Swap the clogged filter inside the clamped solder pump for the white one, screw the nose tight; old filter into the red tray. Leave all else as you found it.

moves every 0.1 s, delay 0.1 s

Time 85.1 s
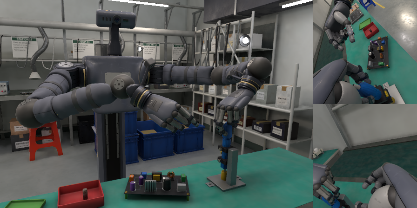C510 R523541409576556532538500408016t515525625i515569625m507544574r490540566l479539559e401539428 L555552423500600500595500530021t516473625i524436625m506436625r490457556l478458551e570513502

L500499500500495499500t499503500i500498500m500497500
L500499501500474499500t499503500i500496500m500496500
L501500501500457499500t499505500i500494500m500493500r500501502l500501501
L501500501500450500500t500503500r500502503l501502503e523495543
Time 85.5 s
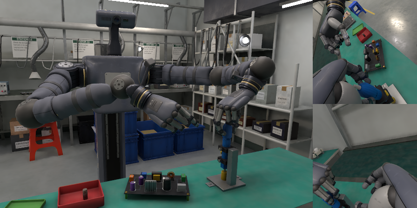C510 R523541409576556532538500408016t515525625i515569625m507544574r490540566l479539559e401539428 L555552423500600500589500546028t516476625i524433625m506433625r490457556l478458551e576514511

L499499501500452501500r501503505l501502506
L499499500500455500500i500498500r500501506l500500504
L499500499500456500500r500500504l500501503
L499500500499457500500r500499503l500500502e503487511
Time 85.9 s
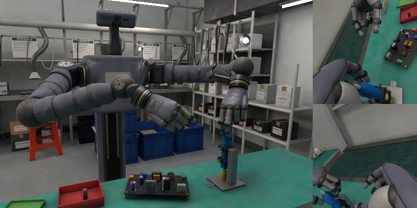C510 R523541409576556532538500408016t515525625i515569625m507544574r490540566l479539559e401539428 L555552423501600501536499593035t515479625i524429625m506428625r490459562l478460556e581510523

L500500501500457500500r500500502
L500499500500455501500r500500502l501500502
L499500499500452500500
L500500499500449500500r500501501
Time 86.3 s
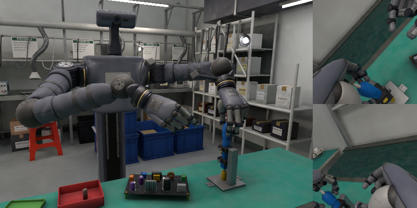C510 R523541409576556532538500408016t515525625i515569625m507544574r490540566l479539559e401539428 L555552423500600500470500596036t515479625i524428625m506428625r490459565l479460558e579505520

L500500499500446500500
L500500499500445500500l500500501
L500500500501445500500t500495500i500504500m501504500e474495457
L499501500502444500500t500494500m501505500e469490457
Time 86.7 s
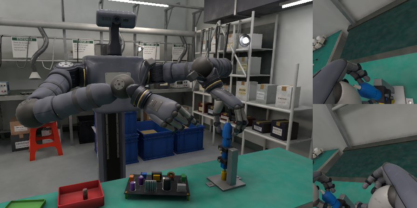C510 R523541409576556532538500408016t515525625i515569625m507544574r490540566l479539559e401539428 L555552423499600499410500545036t515479625i524428625m506428625r490460566l479461559e571503504

L499501500501446500500i500504500m500505500e466482460
L499500501501456500500t499495500i500504500m500505500e470479471
L500498501501471500500t500495500i500504500m500505500e477482481
L500499501501495500500t500500499i500504500m500501499e492485497
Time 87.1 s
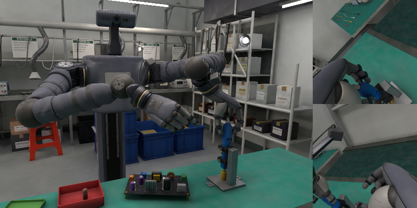C510 R523541409576556532538500408016t515525625i515569625m507544574r490540566l479539559e401539428 L555552423500600500403500475025t515473625i524433625m506433626r490460566l479461560e558496491

L500499500500518500500m500500499
L500499500500537500500t501491498i499502499m500504498l500500499
L500500500500550500500t501484497i499505499m500508498r500500497l500500497
L500500501500554500500t501485497l501500497
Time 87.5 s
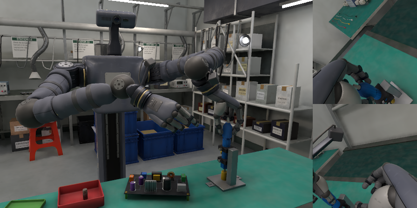C510 R523541409576556532538500408016t515525625i515569625m507544574r490540566l479539559e401539428 L555552423500600500400500510023t515473624i524435625m507434625r490460566l479461559e566493500

L500499501500554500500t501485496i499505499r500500497
L500500500500555500500t501484496i499507498m499508497r500500497l501499498e525507542
L500500500500554501500t501483495m499509497l500500498
L500500500499549501500t501482494i499508497r500500497l500500498
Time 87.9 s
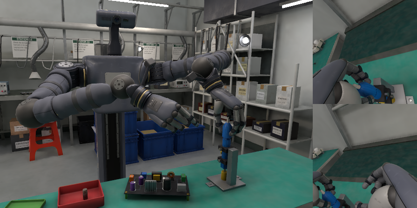C510 R523541409576556532538500408016t515525625i515569625m507544574r490540566l479539559e401539428 L555552423501600501441500581021t515471625i524435625m506435626r490460562l479460556e577496518

L500500500499544501500m500510496r500500497l500500498e511511523
L500499500500542500500l500499498
L500499499500540500500
L500499499499539500500t501483495r500499498l500499498
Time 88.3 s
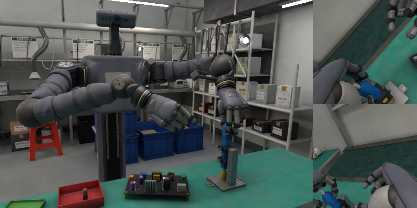C510 R523541409576556532538500408016t515525625i515569625m507544574r490540566l479539559e401539428 L555552423500600501504499600021t515471624i524435625m506435625r490460559l479460553e580501524

L500499500499541500500
L500499500500543500500e496528482
L500499499500545500500m500509497r499499499l500499499e491533471
L500499500500549500500
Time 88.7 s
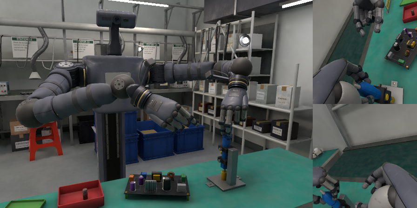C510 R523541409576556532538500408016t515525625i515569625m507544574r490540566l479539559e401540428 L555552423500600500562500579021t515471624i524435625m506435625r490459557l478459552e578512517

L499499500500551500500t500487497i499505499m500506498r500499500
L499499500500543500500t500496499i500502499m500502499r501500500l500501500
L499499500500527500500t500501500i500499500m500499500
L499499501501503499500t500502500i500498500m500498500r500501500
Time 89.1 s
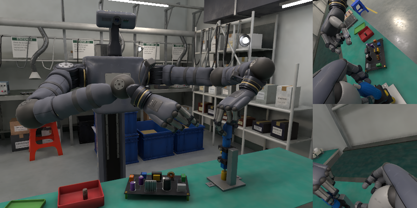C510 R523541409576556532538500408016t515525625i515569625m507544574r490540566l479539559e401540428 L555552423499600499597501524023t516472625i524435625m507435626r491459557l478458551e570514501

L499500501501480499500t499503500i500496500m500496500
L500500501501461499500t499504500i500495500m500495500r500501501l500500501e522498537
L501500501500451499500t500505499m500495499r500500504l501501504
L500499501500451500500t500503500m500497500r500500504l501501503
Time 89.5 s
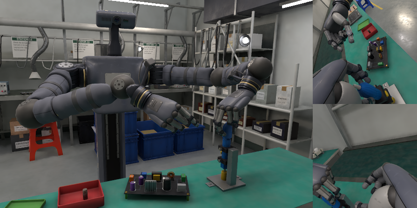C510 R523541409576556532538500408016t515525625i515569625m507544574r490540566l479539559e401539428 L555552423500600501581499558031t515476625i524430625m507430626r491460557l478459552e577514514

L499500501500454500500i499498501r499500506l501501505
L499500500499456500500l500501504e508488522
L499500500499457500500r500500504l500501504
L500500500500458500500r500500502l500500502
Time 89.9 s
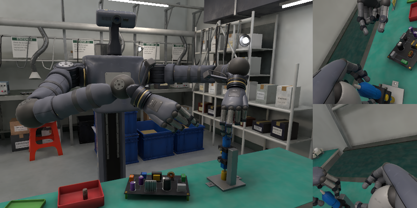C510 R523541409576556532538500408016t515525625i515569625m507544574r490540566l479539559e401539428 L555552423500600500525500597036t515479625i524428626m507428626r490460564l478461558e581509524

L500500500500456500500r500500502
L499500499500453500500l501500501
L499500499500450500500
L500499499500447500500
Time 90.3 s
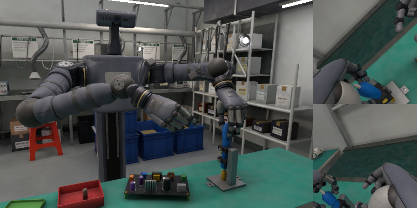C510 R523541409576556532538500408016t515525625i515569625m507544574r490540566l479539559e401539428 L555552423500600500458500591036t515479625i523428626m507428626r490460566l479461559e579506518

L500500500500445500500e479493459
L500500500500444500500t500497500i500503500m500502500
L500500500501444500500t500494500i500507500m500506500e471494457
L499501500502445500500t500494500e467486459
